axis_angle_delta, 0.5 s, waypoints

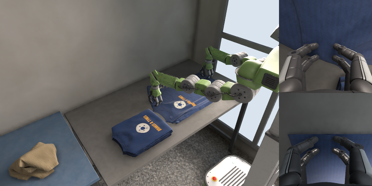R 690 -295 16, 1 0 -100, -100 0 -1, 37, tips 18 -26 146, 18 26 146, -18 26 146, -18 -26 146. L 690 305 16, 0 0 -100, -100 0 0, 36, tips 18 26 146, 18 -26 146, -18 -26 146, -18 26 146. Base. Camera -332 1105 1106, 67 -43 -60, -58 -81 -6

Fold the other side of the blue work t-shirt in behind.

right position: -0.4 0.0 -0.3; rotation: -0.17 0.98 0.06 0.1; gripper: 0.0; thumb: 0.0 2.1 -0.5; index: 0.0 -2.6 -0.6; middle: 0.0 -2.7 -0.7; ring: 0.0 2.7 -0.7
left position: -0.5 0.0 -0.3; rotation: -0.19 0.98 0.02 0.2; gripper: 0.0; thumb: 0.0 -2.1 -0.6; index: 0.0 2.8 -0.8; middle: 0.0 2.8 -0.8; ring: 0.0 -2.8 -0.8
base: 0.0 0.0 0.0
